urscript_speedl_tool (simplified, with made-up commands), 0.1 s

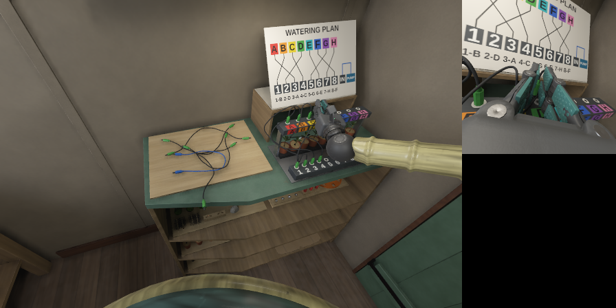R 346 432 703, 2 -1 100, 100 0 -2, 10. Base. Camera 1519, 0 70 72, 100 0 0

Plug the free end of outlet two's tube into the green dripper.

speedl(in_tool([0.003, 0.007, -0.003, 0.00, 0.00, 0.00]), a=5)
rq_move(255)
set_base([0.000, 0.000, 0.00])
